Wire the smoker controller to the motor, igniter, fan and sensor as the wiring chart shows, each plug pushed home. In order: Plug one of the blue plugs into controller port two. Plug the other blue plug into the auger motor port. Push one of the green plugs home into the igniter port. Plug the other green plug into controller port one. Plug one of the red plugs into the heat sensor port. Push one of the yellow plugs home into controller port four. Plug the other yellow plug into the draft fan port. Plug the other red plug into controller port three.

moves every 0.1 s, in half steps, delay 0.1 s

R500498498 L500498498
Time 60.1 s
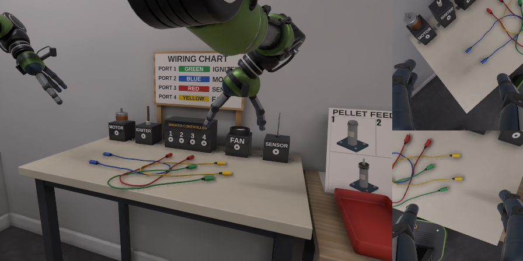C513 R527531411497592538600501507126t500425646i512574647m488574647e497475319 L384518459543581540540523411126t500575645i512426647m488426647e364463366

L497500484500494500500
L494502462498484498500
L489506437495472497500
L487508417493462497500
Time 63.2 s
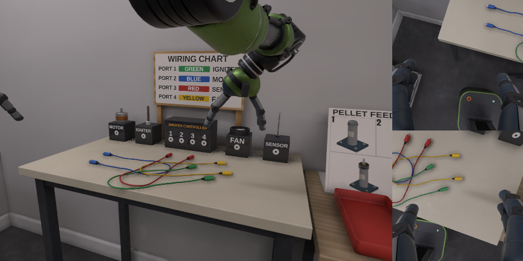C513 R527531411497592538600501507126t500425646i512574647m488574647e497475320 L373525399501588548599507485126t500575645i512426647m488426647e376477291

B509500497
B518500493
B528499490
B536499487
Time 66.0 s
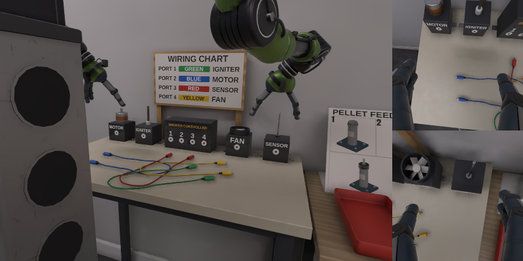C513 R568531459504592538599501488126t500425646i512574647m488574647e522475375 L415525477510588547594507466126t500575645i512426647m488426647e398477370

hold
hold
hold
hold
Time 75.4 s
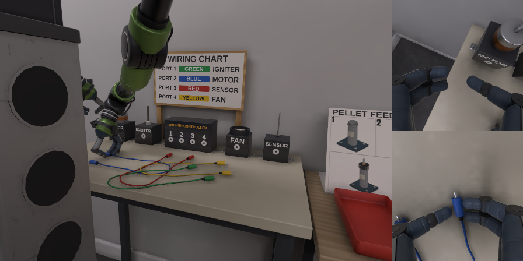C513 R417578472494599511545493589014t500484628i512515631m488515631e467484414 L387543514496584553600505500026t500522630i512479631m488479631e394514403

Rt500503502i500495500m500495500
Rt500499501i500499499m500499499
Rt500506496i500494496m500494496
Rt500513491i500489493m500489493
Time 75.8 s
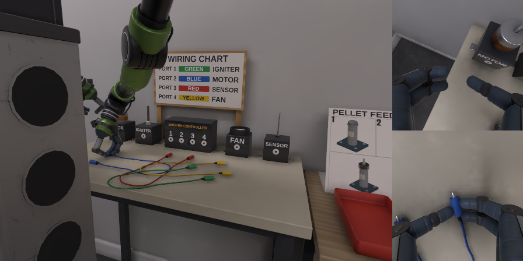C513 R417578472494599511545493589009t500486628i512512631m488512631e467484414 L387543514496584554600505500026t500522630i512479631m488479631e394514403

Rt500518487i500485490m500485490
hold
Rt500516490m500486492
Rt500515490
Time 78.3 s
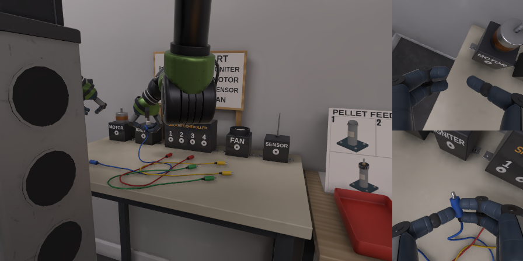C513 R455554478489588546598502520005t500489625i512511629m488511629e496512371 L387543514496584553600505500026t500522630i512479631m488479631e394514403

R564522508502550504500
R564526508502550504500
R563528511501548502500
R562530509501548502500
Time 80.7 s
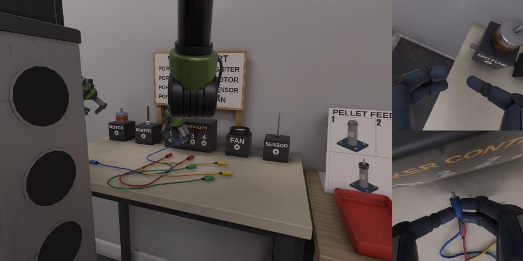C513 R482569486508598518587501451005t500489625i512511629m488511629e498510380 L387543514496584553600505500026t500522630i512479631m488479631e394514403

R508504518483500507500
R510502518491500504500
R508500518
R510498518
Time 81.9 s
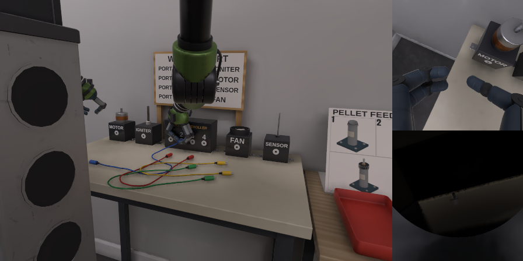C513 R484570494505600507587500451004t500490625i512511630m488511630e499504395 L387543514496584554600505500026t500522630i512479631m488479631e394514403

R500498496
R499498492
hold
hold
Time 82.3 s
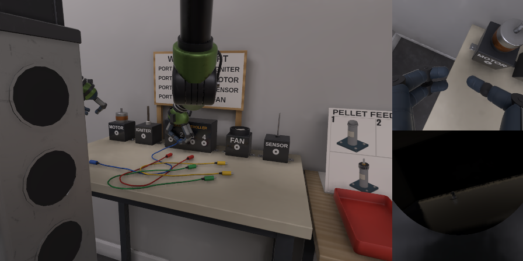C513 R484570494505600508587500450004t500490625i512510630m488511630e499505394 L387544514496584553600505500026t500522630i512479631m488479631e394514403

hold
Rt500514491i500486491m500485491 L515502479498492496500
Rt500509495i500491494m500491494 L531506459497484493500
Rt500498501i500502498m500501498 L550512438491474489500
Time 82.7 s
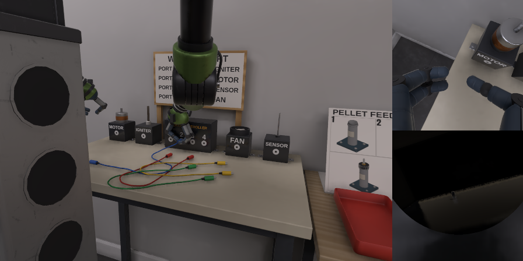C513 R484570493505600508587500450004t500490625i512511630m488511630e499505394 L388544513495585553600504502026t500522630i512479631m488479631e394514402

Rt500490504i500509500m500509500 L561516427488468488500
Rt500488505i500511501m500510501 L568520424484464487500
R500496494t500488504 L568522424481462491500
R496476486t500495502i500504501m500504501 L566522429478462494500
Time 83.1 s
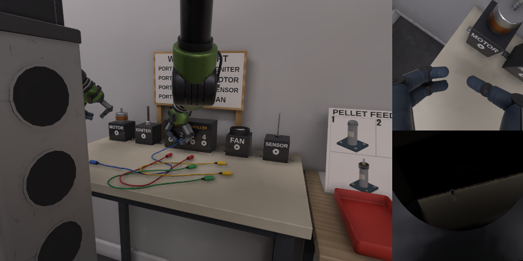C513 R484570493505600508587500450021t500480629i512519630m488519630e499505393 L398547501492589545598499520026t500522630i512479631m488479631e397514390

R494454470503502501500t500499500 L564522430478460498500
R496440450510508504500 L562522431480460504500
R503438429519512509500 L560524425482460508500
R511446417530518514500t500501500 L558526420485462511500
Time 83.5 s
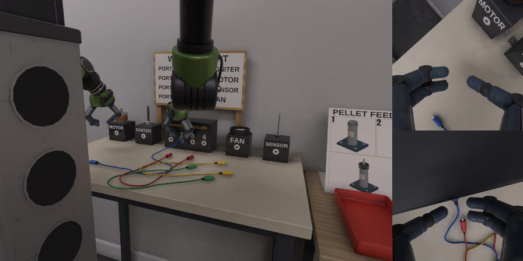C513 R483563488504599511586503448027t500477630i512521630m488521631e499508388 L408551490483594531591503542026t500522630i512479631m488479631e397513381

R517454411535522516500 L553528413486460512500
R522464408537524517500 L546532403489458509500
R522470406537526517500 L537536396488458503500
R525480399535528516500 L524540390489458494500
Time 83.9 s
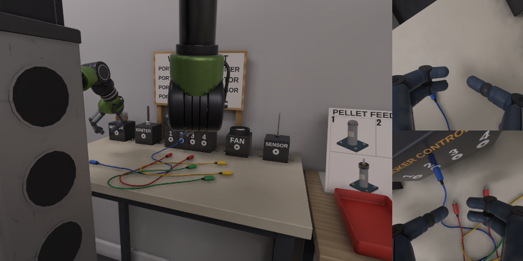C513 R486556474498595530578521441026t500478630i512521630m488521631e500514364 L416556475472594518578512561026t500522630i512479631m488479631e391512374

R526492392531532517500 L511540391489460485500
R529510382525536518500 L503538397491464478500
R529530377518538516500 L496534406492468475500
R529548377511538515500 L494526424493474477500
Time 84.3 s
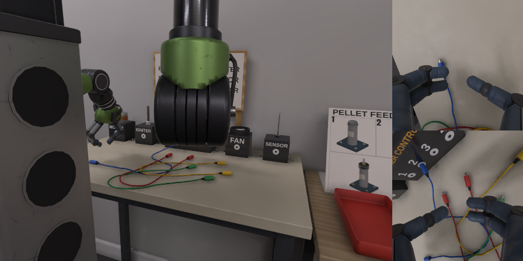C513 R490555457495589546563538433026t500478630i512521630m488521631e500513336 L418563457477597506564510576026t500522630i512479631m488479631e383509364

R530558384505536513500 L493520442492482482500
R526556400500532511500 L494512466495488487500
R520546422499526509500
R513530453
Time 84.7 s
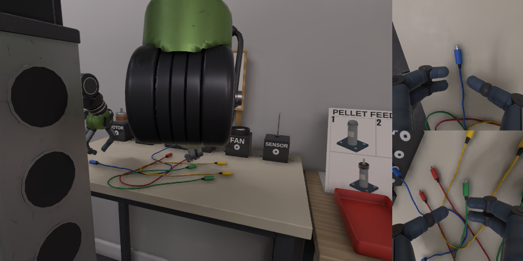C513 R494563438498587549546545423026t500478630i512521630m488521631e497506315 L418566448487599501556507582026t500522630i512479631m488479631e380505355

R506514478499508503500
hold
hold
hold
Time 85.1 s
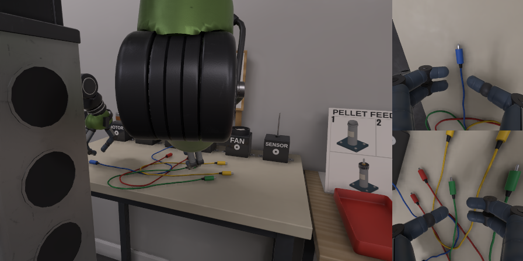C513 R495566434499587549541545421026t500478630i512521630m488521631e497503310 L418567447487599500556507583026t500522630i512479631m488479631e380504354

hold
hold
R500500500 L500500500
R498500501
L501502502
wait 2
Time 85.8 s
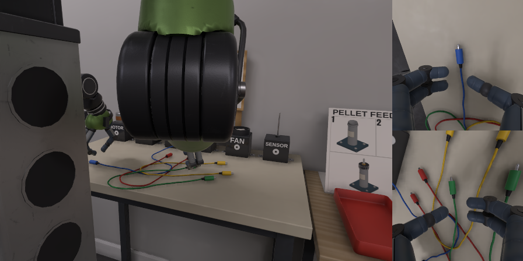C513 R495566434499587549541545421026t500478630i512521630m488521631e497503310 L418567447487599500556507583026t500522630i512479631m488479631e380504354

hold
R500500500 L487516505506494498500
L476532510508488494500
L473550509510486494500
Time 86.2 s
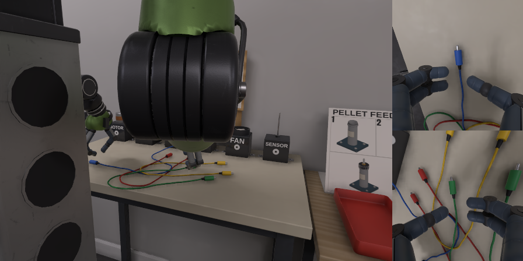C513 R495566434499587549541545421026t500478630i512521630m488521631e497503310 L417568448488599502555505584026t500522630i512479631m488479631e380504354

R500500500 L479556507508488494500
L489550505
L494538502
L498522501
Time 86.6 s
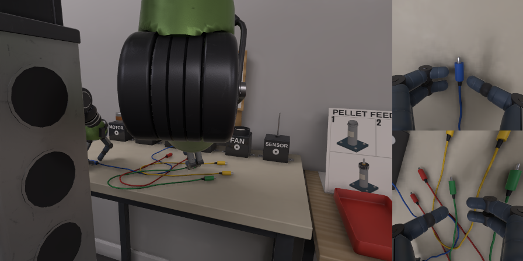C513 R495566434499587549541545421026t500478630i512521630m488521631e497504310 L414577449491599505549500587026t500522630i512479631m488479631e383504351

hold
hold
hold
Lt500495500i500506499m500505500
hold
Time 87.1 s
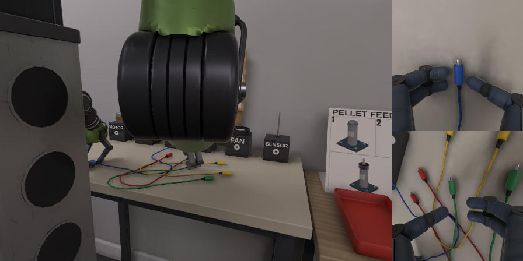C513 R495566434499587549541545421026t500478630i512521630m488521631e497503310 L414578450491599506549500587025t500521629i512479631m488480631e383504352

Lm500505500
Lt500496501i500505500m500505500
L499504498t500496501i500505500m500504500
Lt500496501m500504500
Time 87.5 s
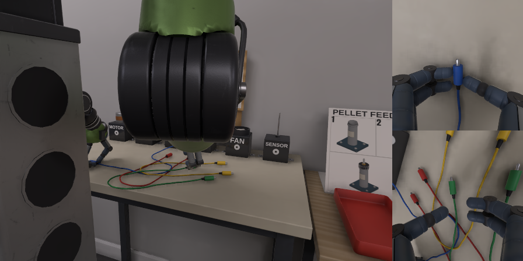C513 R495566434499587549541545421026t500478630i512521630m488521631e497504310 L414578450491599506549500587013t500516629i512486630m488486630e383504352

Lt500501501i500499500m500505501
Li500499500
Lm500502500
Lt500492496i500507497m500504497
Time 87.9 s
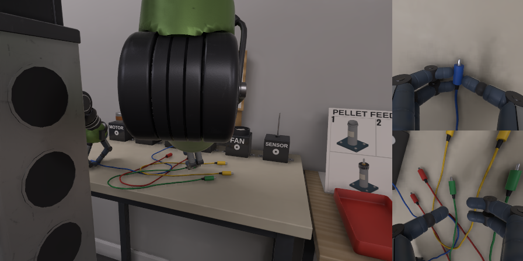C513 R495566434499587549541545421026t500478630i512521630m488521631e497504310 L414578450491599506549500587010t500515629i512486631m488490631e383504352

Lt500484490i500513493m500509494
Lt500480485i500517490m500513491
Lt500482487m500514492
hold
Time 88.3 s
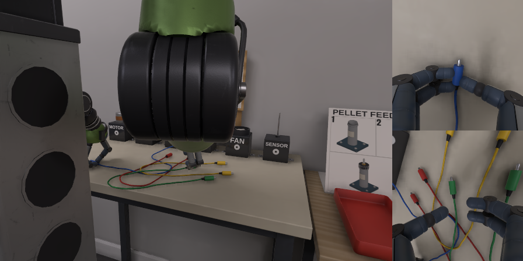C513 R495566434499587549541545421026t500478630i512521630m488521631e497504310 L414578450491599505549500587005t500511626i512488630m488491629e383504352

L500494500t500484489
L500482500
L501460502
L502438506499502503500
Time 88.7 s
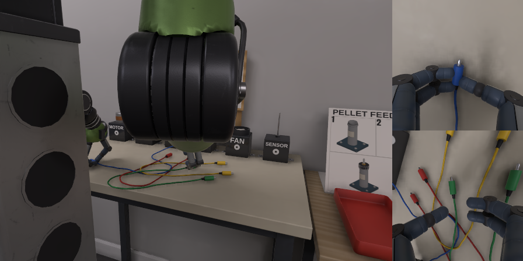C513 R495566434499587549541545421026t500478630i512521630m488521631e497504310 L414577450491599505549500587005t500510626i512488630m488490630e383504351

L507428523495508509500
L516432550491518519500
L522440578488528524500
L522444599490536524500
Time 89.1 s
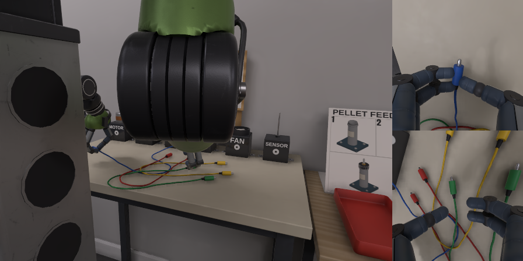C513 R495566434499587549541545421026t500478630i512521630m488521631e497504310 L415566454485599503554506584004t500510626i512488630m488490630e384505355

L513446605495540515500
L502450599503542501500
L490458584511540489500
L481466569518538480500
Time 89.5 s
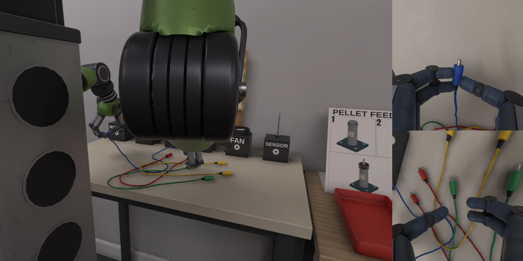C513 R495566435499587549541545421026t500478630i512521630m488521631e497504310 L417558471479598505571512569004t500510626i512488630m488490630e391512373

L474474558522536476500
L471480551523534473500
L470486547526534474500
L470492547527536476500
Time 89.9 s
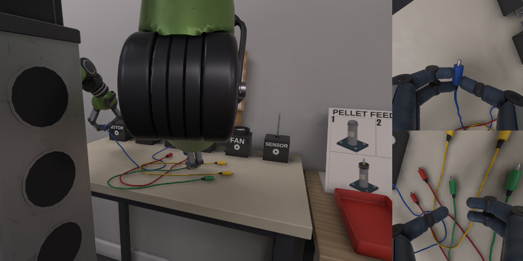C513 R495566434499587549541545421026t500478630i512521630m488521631e497504310 L413553481495598519584494553004t500510626i512488630m488490630e395513376

L471498549526538480500
L471502555526540485500
L473512559523542488500
L475520565518544492500
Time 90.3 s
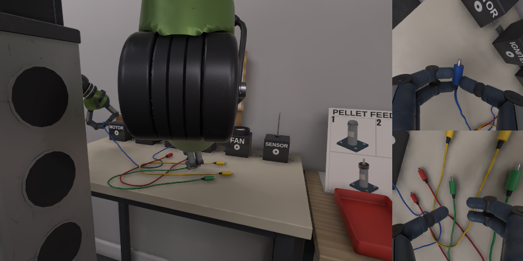C513 R495566434499587549541545421026t500478630i512521630m488521631e497504310 L409553490512594533592477532004t500510626i512488630m488490630e398513380

L476530568515546494500
L476536568513546490500
L475538565511544485500
L474538556513540479500
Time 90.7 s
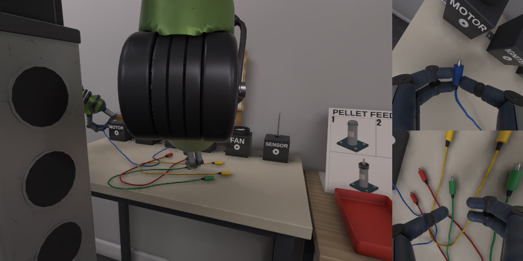C513 R495566434499587549541545421026t500478630i512521630m488521631e497504310 L405558502526590536596471504004t500510626i512488630m488490630e396514395

L474532548512534478500
L478526535511526480500
L484516524508518484500
hold
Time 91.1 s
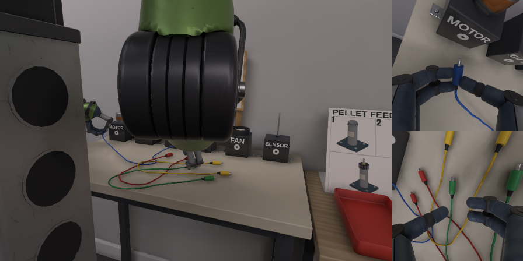C513 R495566435499587549541545421026t500478630i512521630m488521631e497504310 L402564510543583535590460484004t500510626i512488630m488490630e391512411

hold
L500498500500502500500
hold
hold
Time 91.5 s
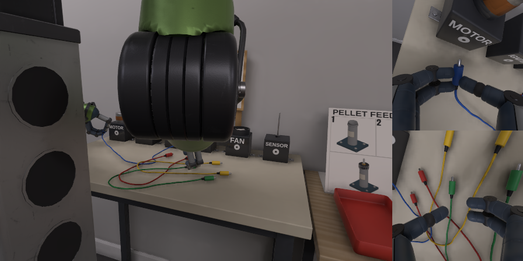C513 R495566435499587549541545421026t500478630i512521630m488521631e497504310 L401565511546581535589458481004t500510626i512488630m488490630e389511415

L503504501493504503500
L506506504487510505500
L508510508480514510500
L511510511479518511500
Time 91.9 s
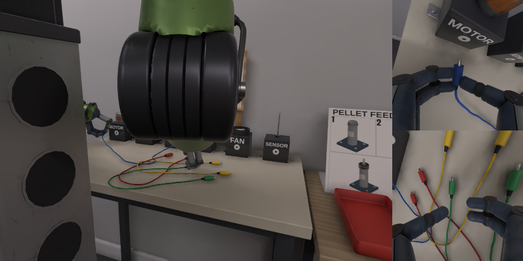C513 R495566435499587549541545421026t500478630i512521630m488521631e497504310 L402565511546584530589458480004t500510626i512488630m488490630e388511417

L511510511476518510500
L511510511476518510500
L508510510476518510500
L508510510477518512500
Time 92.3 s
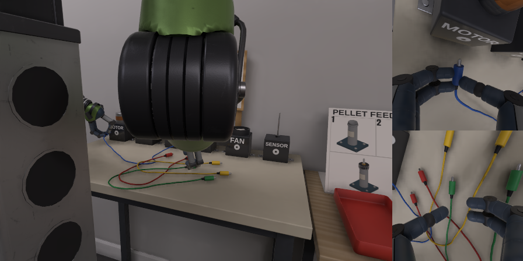C513 R495566435499587549541545421026t500478630i512521630m488521631e497504310 L403568513543589513589461476004t500510626i512488630m488490630e387507427

L511508511479516511500
L512508512482514508500
L511504517487510505500
L510500520493506503500
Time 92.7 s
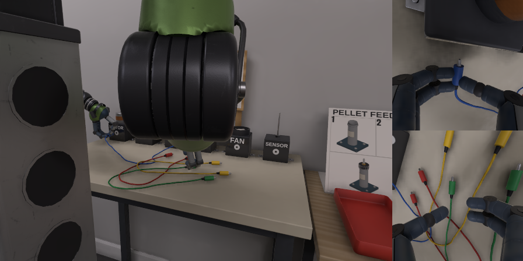C513 R495566435499587549541545421026t500478630i512521630m488521631e497503310 L405570515539592499589462473004t500510626i512488630m488490630e386502438

L508498520
L508498520
L508498520
L508496520
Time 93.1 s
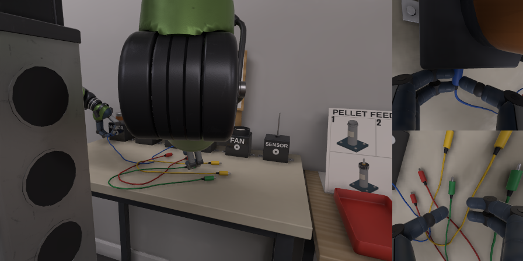C513 R495566435499587549541545421026t500478630i512521630m488521631e497503310 L406570518538593496589463472004t500510626i512488630m488490630e386497445

L508494520
L509494522
L508494520
hold
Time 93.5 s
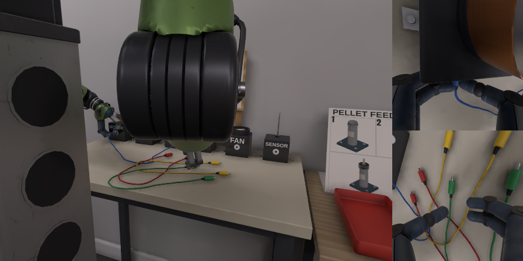C513 R495566434499587549541545421026t500478630i512521630m488521631e497503310 L407570520538592495589462473004t500510626i512487630m488490630e386495448

L503498507
L499500498
L499500492
L498500490
